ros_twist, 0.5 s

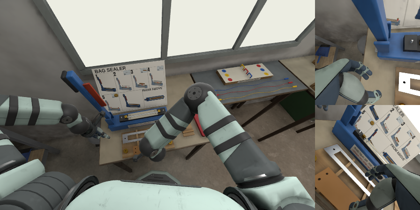R 324 68 84, -1 7 -100, 96 27 1, 64, tips 12 1 104, 20 78 105, 5 78 105, -8 34 56. L 331 293 109, -10 -55 -83, -35 -76 54, 36, tips 13 -15 104, 20 -64 105, 5 -63 105, -8 -34 55. Base. Head 4 57. Camera 124 8 758, 54 4 -84, 7 -100 0

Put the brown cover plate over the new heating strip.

right_twist: {linear: {x: -0.030, y: 0.003, z: -0.043}, angular: {x: -0.07, y: -0.03, z: -0.01}}
right_gripper: {position: 0.064}
right_thumb: {thumb_x: 0.000, thumb_y: 0.000, thumb_z: 0.000}
right_index: {index_x: 0.000, index_y: 0.000, index_z: 0.000}
right_middle: {middle_x: 0.000, middle_y: 0.000, middle_z: 0.000}
right_ring: {ring_x: 0.000, ring_y: 0.000, ring_z: 0.000}
left_twist: {linear: {x: -0.030, y: 0.045, z: -0.025}, angular: {x: -0.42, y: 0.02, z: 0.48}}
left_gripper: {position: 0.040}
left_thumb: {thumb_x: 0.000, thumb_y: -0.002, thumb_z: 0.001}
left_index: {index_x: 0.000, index_y: 0.000, index_z: 0.000}
left_middle: {middle_x: 0.000, middle_y: -0.003, middle_z: 0.000}
left_ring: {ring_x: 0.000, ring_y: -0.002, ring_z: 0.001}
cmd_vel: {linear: {x: 0.000, y: 0.000}, angular: {z: 0.000}}
head: {pan: 0.00, tilt: 0.00}
